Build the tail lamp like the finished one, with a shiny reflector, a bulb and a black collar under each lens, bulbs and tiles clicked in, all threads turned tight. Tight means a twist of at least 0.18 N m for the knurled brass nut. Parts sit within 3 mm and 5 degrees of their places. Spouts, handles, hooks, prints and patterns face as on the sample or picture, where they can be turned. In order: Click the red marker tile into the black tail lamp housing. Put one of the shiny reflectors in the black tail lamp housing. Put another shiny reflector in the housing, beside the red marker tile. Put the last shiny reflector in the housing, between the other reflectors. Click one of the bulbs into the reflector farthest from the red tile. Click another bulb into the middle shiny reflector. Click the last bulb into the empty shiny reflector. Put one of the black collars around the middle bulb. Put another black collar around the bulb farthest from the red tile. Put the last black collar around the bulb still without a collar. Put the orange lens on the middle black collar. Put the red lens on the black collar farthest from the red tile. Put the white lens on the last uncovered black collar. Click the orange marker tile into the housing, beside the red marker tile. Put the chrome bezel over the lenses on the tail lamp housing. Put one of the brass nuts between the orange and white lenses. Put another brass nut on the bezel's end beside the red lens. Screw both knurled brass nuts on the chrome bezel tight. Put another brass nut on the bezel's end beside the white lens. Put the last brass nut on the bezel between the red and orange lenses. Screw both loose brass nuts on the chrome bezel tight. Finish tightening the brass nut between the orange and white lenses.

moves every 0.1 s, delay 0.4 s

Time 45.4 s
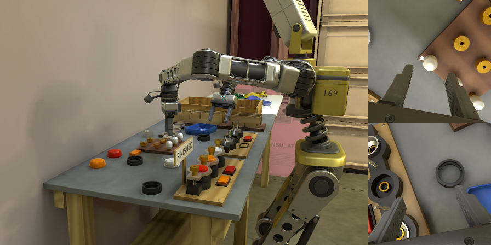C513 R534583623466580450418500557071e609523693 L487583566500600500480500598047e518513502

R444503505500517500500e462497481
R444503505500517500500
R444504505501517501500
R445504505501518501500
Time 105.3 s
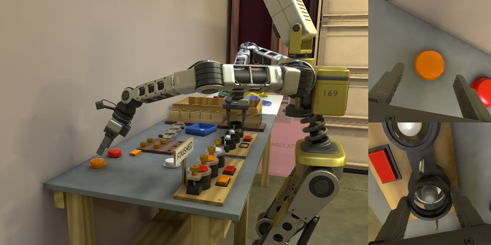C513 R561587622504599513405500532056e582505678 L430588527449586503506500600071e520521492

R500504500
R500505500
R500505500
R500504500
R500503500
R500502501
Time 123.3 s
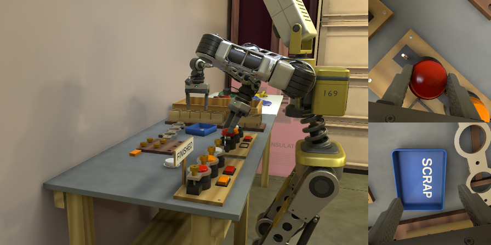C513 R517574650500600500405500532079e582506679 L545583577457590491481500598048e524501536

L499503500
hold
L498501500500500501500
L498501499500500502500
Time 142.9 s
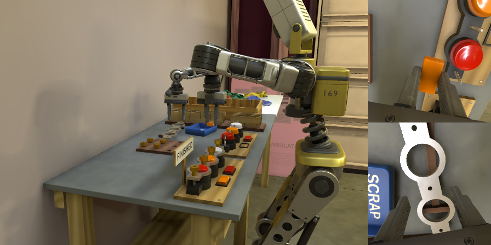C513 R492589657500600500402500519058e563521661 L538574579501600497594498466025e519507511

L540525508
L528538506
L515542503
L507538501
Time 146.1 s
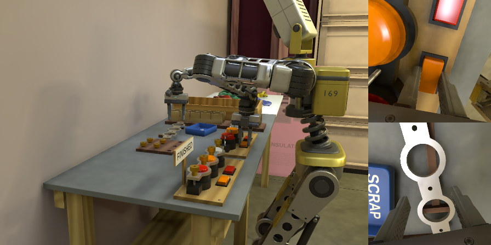C513 R492588656500600500402500519058e563521661 L565599584497600501595503468025e520517535

L500498500
hold
hold
L500500500500500500500
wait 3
R500506501 L500500500500500500521
R500513501
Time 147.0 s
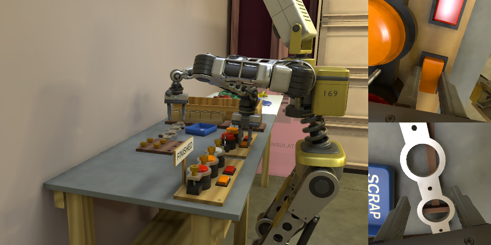C513 R492588657500600500402500519058e563521661 L565599584497600501595503468025e520516535

R500519501500499500500
R500521501
R500520501
R500517501
R500511500
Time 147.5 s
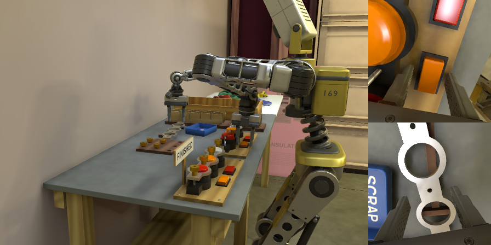C513 R492593657500600500402500519058e562523661 L565599584497600501595503468046e520516535

hold
hold
R500500500501500500468
hold
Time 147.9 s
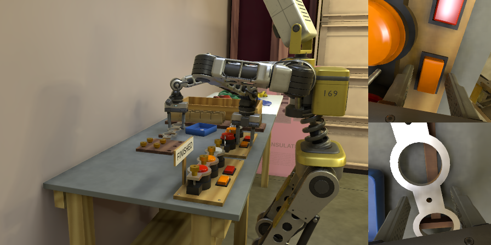C513 R492600657500600500402500519058e562527660 L565599584497600501595503468046e520516535

R500500500500500500500
hold
hold
hold
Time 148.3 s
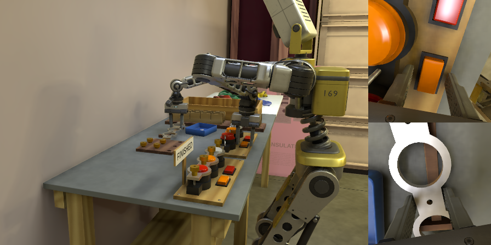C513 R492600657500600500402500519036e562527660 L565599584497600501595503468046e520516535

L500492500500500499500
L500482500
L499469500
L496459500
L486455499501499500500
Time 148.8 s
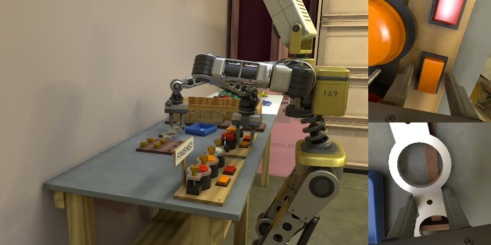C513 R492600657500600500402500519036e562527660 L565598584498600501595502468046e520516535

L475457498501496500503
L463470498501489499500
L454484498502484499500
L447498498503482499500
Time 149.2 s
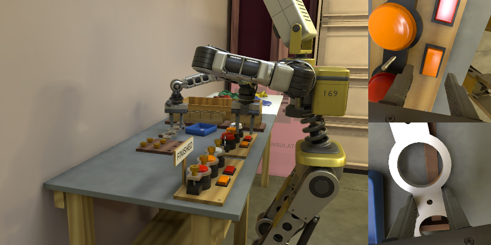C513 R492600657500600500402500519036e562527660 L561579584498600502595502470047e520507528

L444506497503483499500e498508472
L443510497502483500500
L443510498502483500500
L444510498503484500500
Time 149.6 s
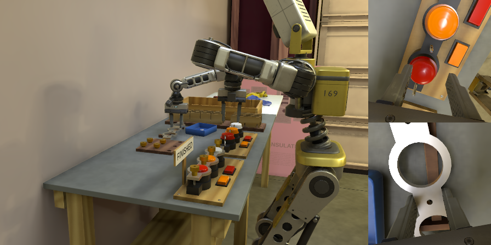C513 R492600657500600500402500519036e562527660 L541574583499600505600501492049e519506514

R500499500 L443510497503484501500
R500494500 L443510497503484501500
R502487499 L443510497502484501500
R510480492 L443510497502483501500
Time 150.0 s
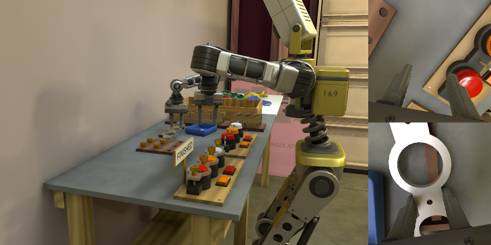C513 R492600657500600500402500519036e562527660 L519578582499600508599500513049e518510506

R521476485 L444510498503483502500e498508509
R532476478500502500500 L444510498503484502500
R540481474499503500500 L444509498503484502500
R543486471499503499500 L447509498502485502500
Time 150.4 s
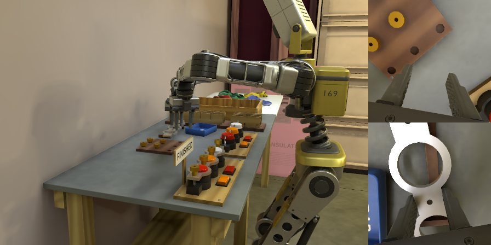C513 R495594655500600500402500519036e563524662 L492582580495599511592500540049e517515506

R543488470499503499500e521481516 L452508499502487502500
R543489469499503499500 L465506500502490501500
R544490470499503499500 L478503500501493501500
R544490470500503499500 L490501501
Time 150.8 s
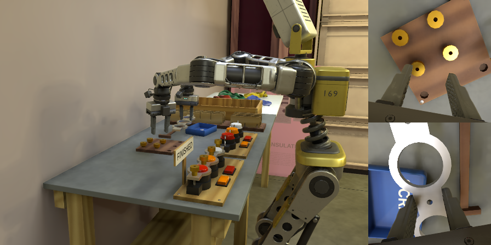C513 R511587644500600501403500522036e573514673 L468586579491599512580500560049e516520513

R543489470
R543489469499502500500
R543490469499503500500e507488501 L500499501
R543491470500503499500e503487498
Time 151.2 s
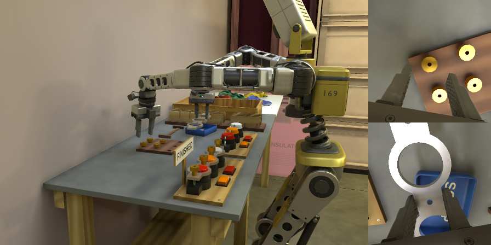C513 R529583631500600501404500526036e580508677 L460588578489599513575500566049e517524521

R543494471500503499500e500488496
R537499475
R528504480499501499500
R516509488
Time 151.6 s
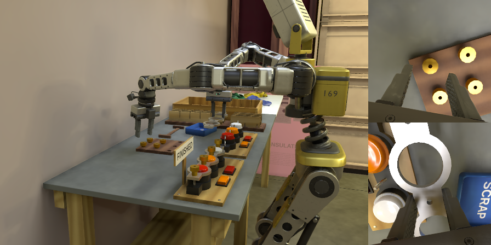C513 R545579620500600501404499530036e583503678 L460588579489599513575500566049e517524521

R506511496
R501507499
R500502500
R499500500
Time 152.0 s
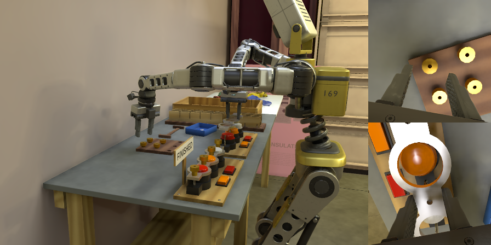C513 R558580612500600500405500532036e581502676 L460588579489599513575500566049e517524521

hold
hold
hold
R500500500
R500502499
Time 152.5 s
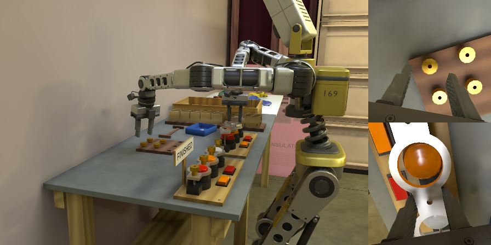C513 R558582612501600500405501532036e580503676 L460588579489599513575500566049e517524521

R500504499
R499504500
R499504500
R500504500
R500505500
R500505500500500501500
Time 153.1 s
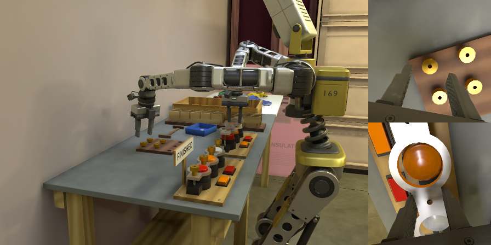C513 R558584612501600500405501532036e580504675 L460588579489599513575500566049e517524521

R500505500
R501504500
R500504500
R500505500
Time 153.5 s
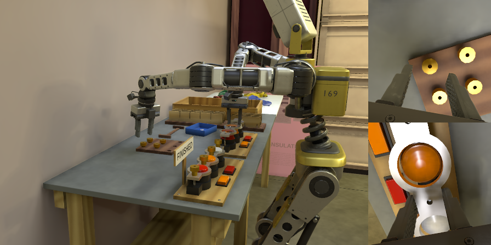C513 R557586612500600500405500532036e579505675 L460588579489599513575500566049e517524521

R500505500
R500504500
R500504500
R500505500
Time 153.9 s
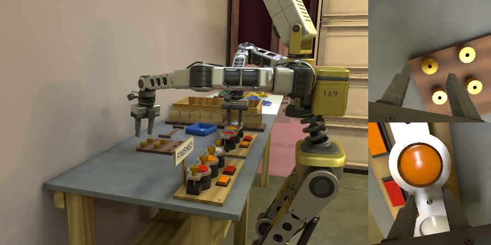C513 R558588612500600500405500532036e578506675 L460588579489599513575500566049e517524521

R500504500
R500500500
hold
hold
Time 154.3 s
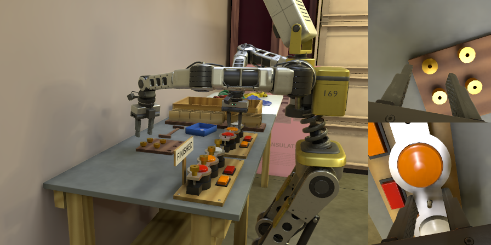C513 R558590612500600500405500532036e578507675 L460588579489599513575500566049e517524521

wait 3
R500500500500500500521 L500501500
L500505501
L499510501
L498515502
L498517502
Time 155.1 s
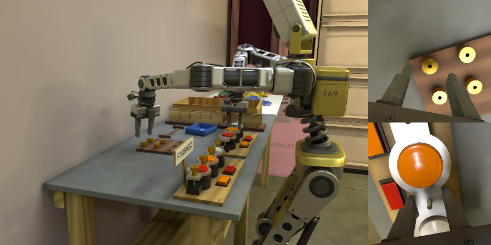C513 R558590612500600500405500532047e578507675 L460588579489599513575500566049e517524521

L498517503
L498515502
L499510501
hold
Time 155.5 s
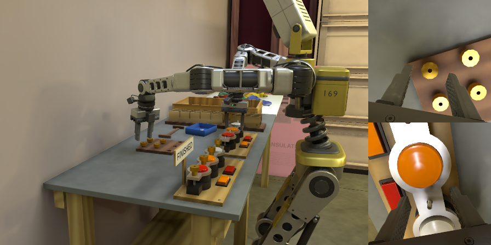C513 R558590612500600500405500532057e578507675 L460594579489599513575500566049e517527523

L500500501
L500500501500500500473
hold
hold
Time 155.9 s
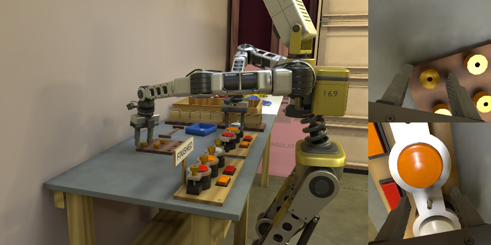C513 R558590612500600500405500532057e578507675 L459598580489599513575500566049e517530525

hold
hold
hold
R500495500 L500494500
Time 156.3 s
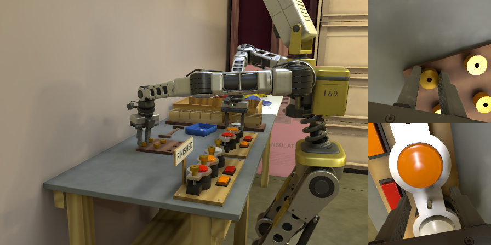C513 R558590612500600500405500532057e578507675 L459598580489599513575500566025e517530525

R500488500 L502486500
R499478503 L511477503
R497471508 L522472507500498500500
R493471522 L533475511500491500500
R488476536 L540482513500484500500
R485485545 L546488515500482500500
R484493547 L550489517500483499500
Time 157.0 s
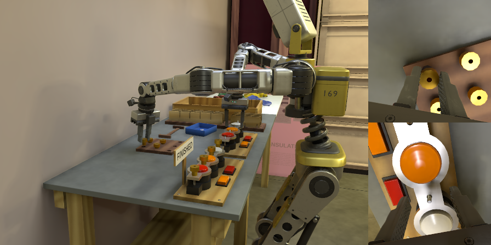C513 R557581613500600500405500532057e581504677 L464589582488598513574500567025e517524521

R484498548e528507515 L552491517500483499500
R484500549e524506511 L552491517500483499500
R484500549 L552491517500484499500
R485500548 L552491517500484499500e505483518
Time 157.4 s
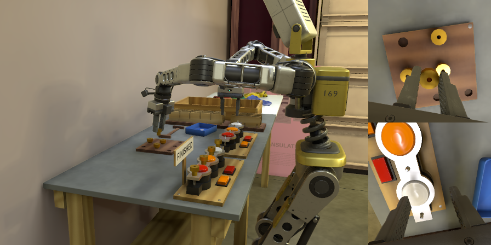C513 R551574630500600500405500532057e596505686 L483583588485598510557500583025e517516516

R486500544 L552491517500484500500e506483522
R487501538 L552492517500484500500
R491501527 L552492517500483499500
R494500516 L552491516500483499500
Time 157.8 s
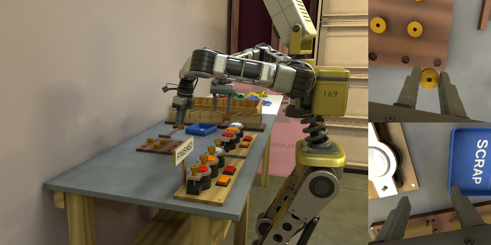C513 R545574649500600500405500532057e604508690 L502580594484598507538500592025e518509521

R497499507 L552491516500484500500
L552491517500483500500
L549493516500482500500
L545495515500482499500
